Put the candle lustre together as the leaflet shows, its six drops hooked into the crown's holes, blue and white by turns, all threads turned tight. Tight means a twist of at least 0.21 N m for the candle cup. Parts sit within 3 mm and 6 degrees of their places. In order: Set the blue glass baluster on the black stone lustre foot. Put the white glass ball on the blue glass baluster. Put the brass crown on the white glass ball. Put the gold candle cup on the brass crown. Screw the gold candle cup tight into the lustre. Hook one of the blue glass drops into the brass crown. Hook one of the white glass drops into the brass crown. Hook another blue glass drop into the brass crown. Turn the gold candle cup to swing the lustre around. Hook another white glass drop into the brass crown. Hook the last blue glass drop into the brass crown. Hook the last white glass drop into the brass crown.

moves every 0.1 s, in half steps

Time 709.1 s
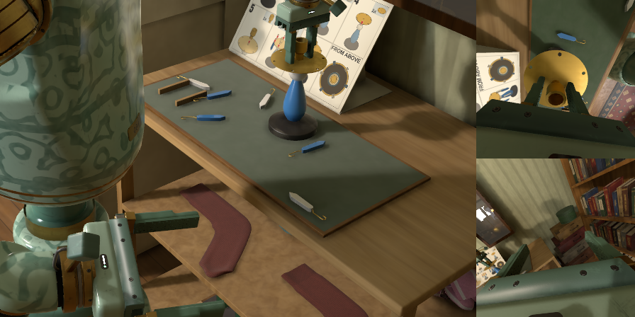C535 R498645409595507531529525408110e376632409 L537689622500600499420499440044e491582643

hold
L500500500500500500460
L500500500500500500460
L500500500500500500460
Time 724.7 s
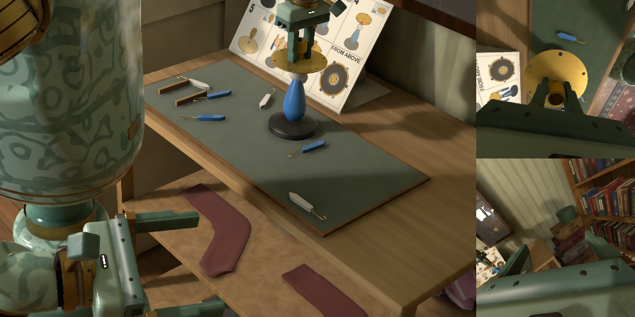C535 R498645409595507531529525408110e376632409 L537689622500600499420500440029e491582642

hold
L500502500500500500515
L500500500
hold
hold
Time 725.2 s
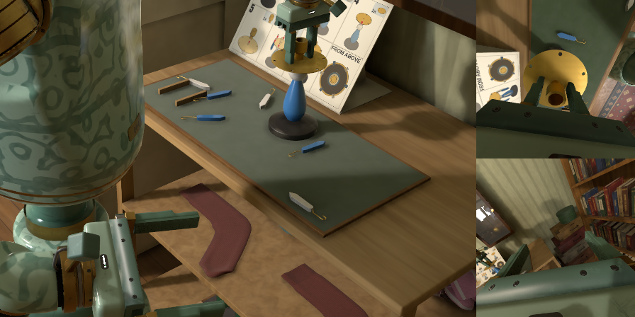C535 R498645409595507531529525408110e376632409 L537689621500600499420500440044e491582642

L500500500500500500460
L500500500500500500460
L500500500500500500471
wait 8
L500502500500500500515
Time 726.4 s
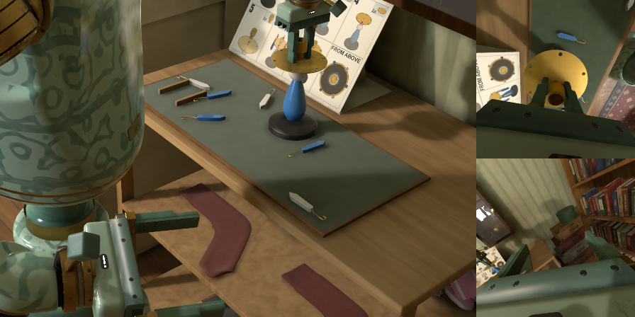C535 R498645409595507531529525408110e376632409 L537689621500600499420500440029e491582642

L500500500
hold
hold
L498500500500500498460
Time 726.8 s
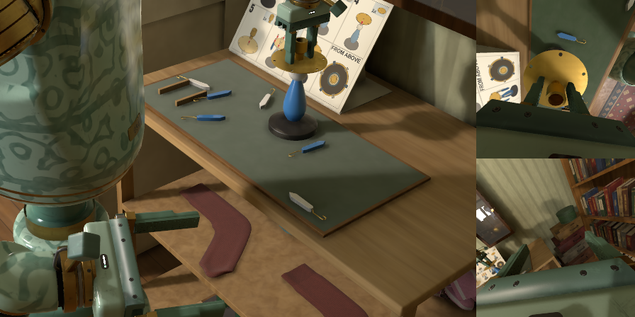C535 R498645409595507531529525408110e376632409 L537689621500600499420500440044e491582642

L498500500500500500460
L500500500498500500471
hold
hold
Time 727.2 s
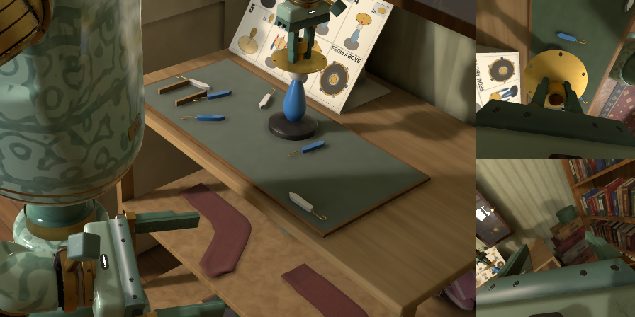C535 R498645409595507531529525408110e376632409 L537689621500600499420500440029e491582643

L498500502500500500500
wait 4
L498502500
hold
hold
L498502500500500500515
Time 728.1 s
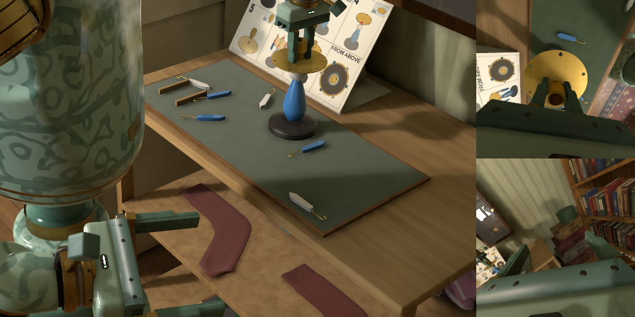C535 R498645409595507531529525408110e376632409 L537689621500600499420500440030e491582643

hold
L500500502
hold
hold
hold
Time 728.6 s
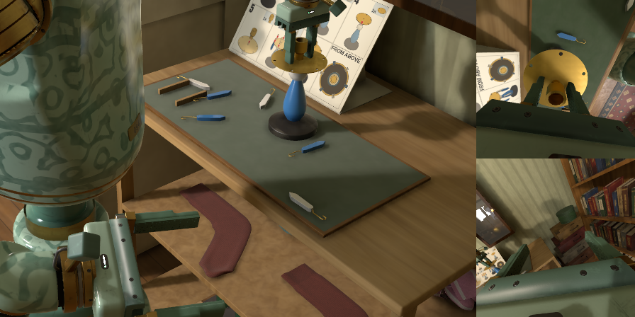C535 R498645409595507531529525408110e376632409 L537689622500600499420500440044e491582643

L500500500500500500460
L500500500500500500460
L500500500500500500471
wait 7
L500502500
hold
hold
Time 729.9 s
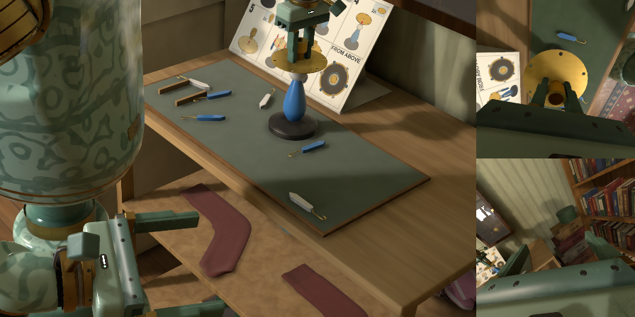C535 R498645409595507531529525408110e376632409 L537689622500600499420500440029e491582643

L500502500500500500515
L500500500
hold
hold
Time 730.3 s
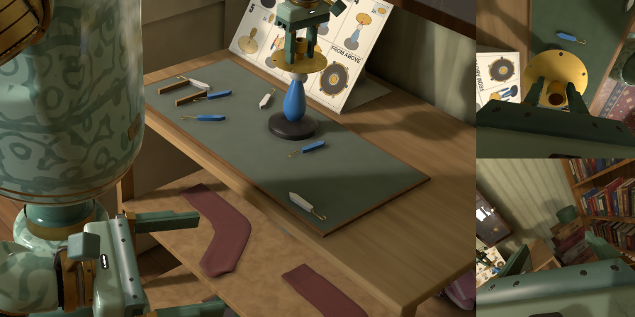C535 R498645409595507531529525408110e376632409 L537689622500600499420500440044e491582643

L500500500500500500460
L500500500500500500460
L500500500500500500461
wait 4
L500502500
hold
hold
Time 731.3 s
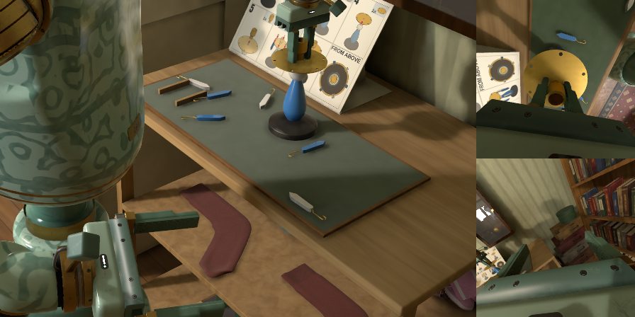C535 R498645409595507531529525408110e376632409 L537689622500600499420500440029e491582642

L500502500500500500515
hold
L500500500
L498500500
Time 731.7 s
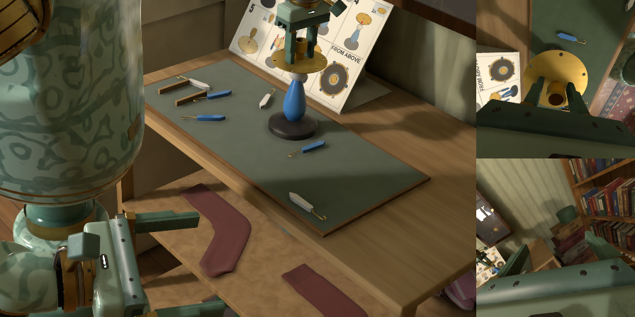C535 R498645409595507531529525408110e376632409 L537689622500600499420500440044e491582642

L498500500500500500460
L498500500500500500460
L500500500500500500460
L500500500500500500490
L500500500500500500490
L500500500500500500490
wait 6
L500502500
hold
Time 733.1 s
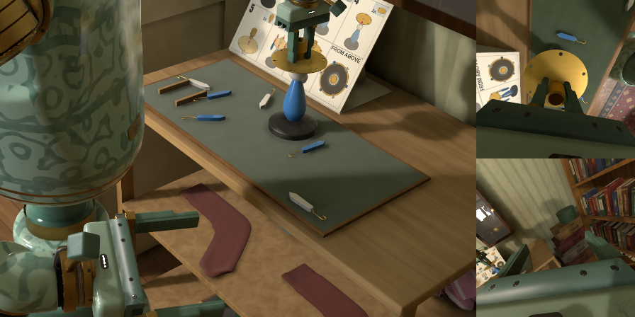C535 R498645409595507531529525408110e376632409 L537689622500600499420500440029e491582642

hold
L500502500500500500515
hold
L500500500
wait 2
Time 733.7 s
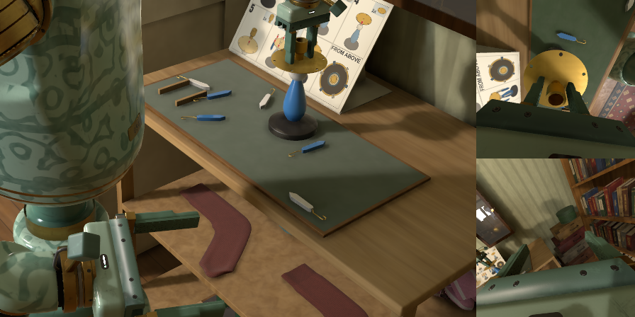C535 R498645409595507531529525408110e376632409 L537689621500600499420500440044e491582642

L498500500500500500460
L498500500500500500460
L500500500500500500464
hold
hold
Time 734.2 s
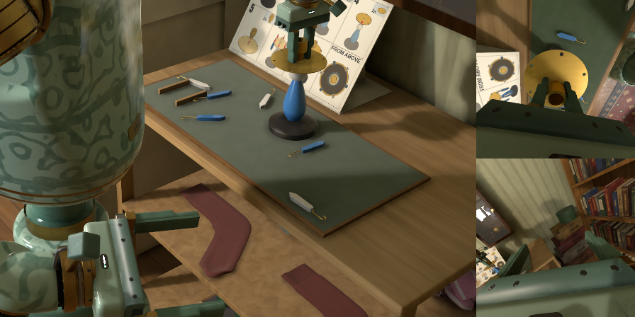C535 R498645409595507531529525408110e376632409 L537689622500600499420500440029e491582642

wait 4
L500502500500500500515
L500500500
hold
hold
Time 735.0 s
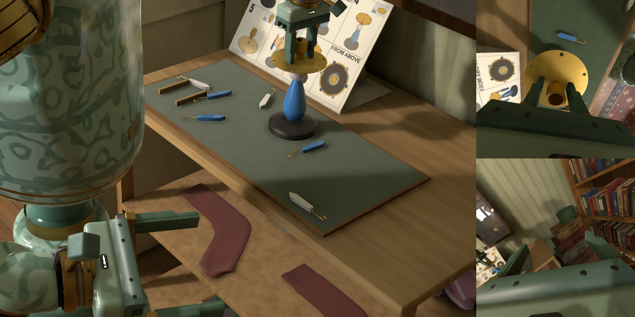C535 R498645409595507531529525408110e376632409 L537689621500600499420500440044e491582642

L498500500500500500460
L498500500500500500460
L500500500500500500471
hold
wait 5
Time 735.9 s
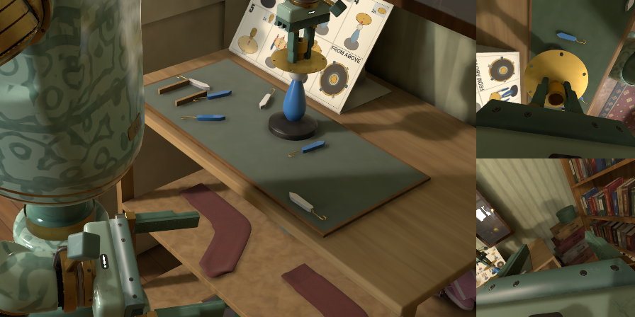C535 R498645409595507531529525408110e376632409 L537689622500600499420500440029e491581642

L500502500500500500515
L500500500
hold
hold
L498500500500500500460
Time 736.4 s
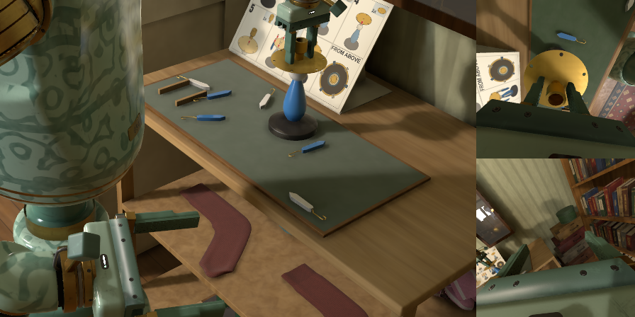C535 R498645409595507531529525408110e376632409 L537689621500600499420500440044e491581642

L498500500500500500460
L500500500500500500460
L500500500500500500490
L500500500500500500490
L500500500500500500490
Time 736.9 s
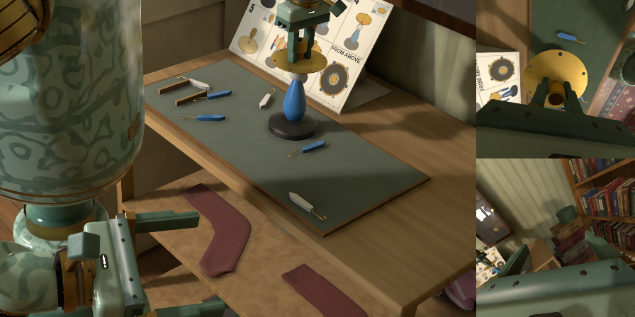C535 R498645409595507531529525408110e376632409 L537689622500600499420500440029e491581642

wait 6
L500502500
hold
hold
L500502500500500500515
hold
L500500500
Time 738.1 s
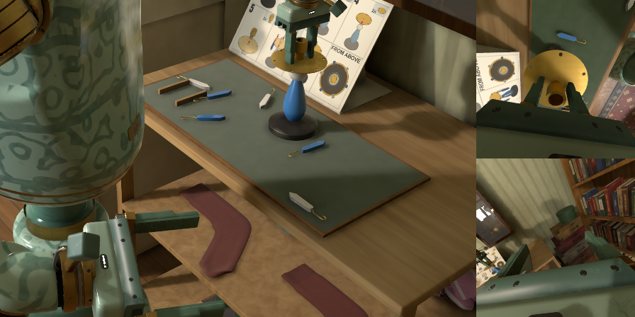C535 R498645409595507531529525408110e376632409 L537689621500600499420500440044e492581642

hold
hold
L498500500500500500460
L498500500500500500460
L500500500498500500460
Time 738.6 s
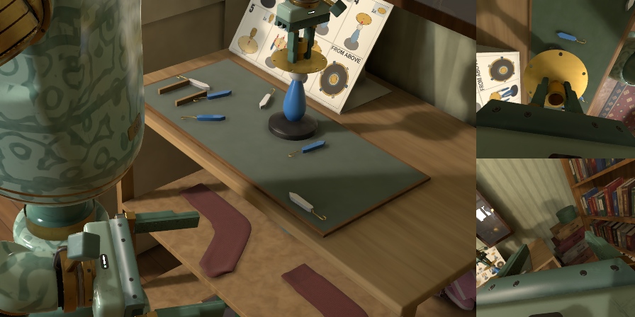C535 R498645409595507531529525408110e376632409 L537689622500600499420500440029e491581642

L500500500498500500490
L500500500500500498490
L500500500500500500490
hold
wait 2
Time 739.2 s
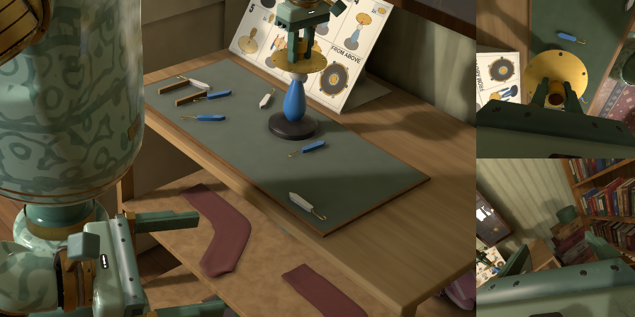C535 R498645409595507531529525408110e376632409 L537689621500600499420500440029e491582642

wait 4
L500502500500500500515
L500500500
hold
hold
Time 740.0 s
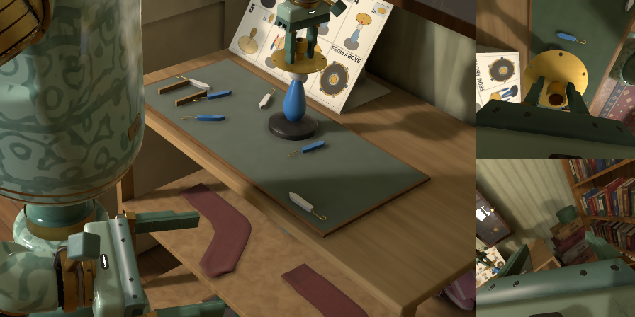C535 R498645409595507531529525408110e376632409 L537689621500600499420500440044e491581642

L498500500500500500460
L498500500500500500460
L498500500500500500464
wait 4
L500502500
hold
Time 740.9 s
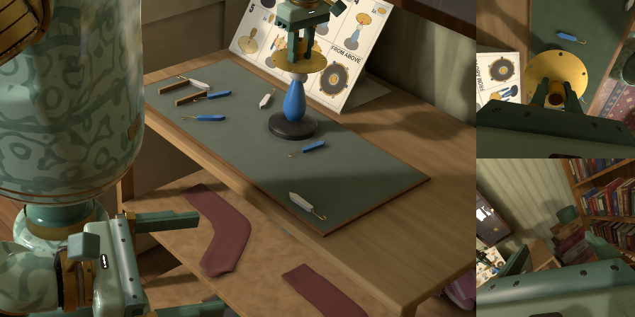C535 R498645409595507531529525408110e376632409 L537689621500600499420500440029e491581642

hold
hold
L498502500500500500515
hold
L500500500
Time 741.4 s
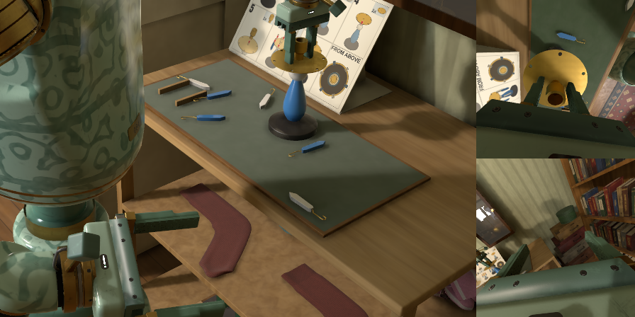C535 R498645409595507531529525408110e376632409 L537689621500600499420500440044e491581642

hold
L500500502500500500460
L500500502500500500460
L500500500500500500461
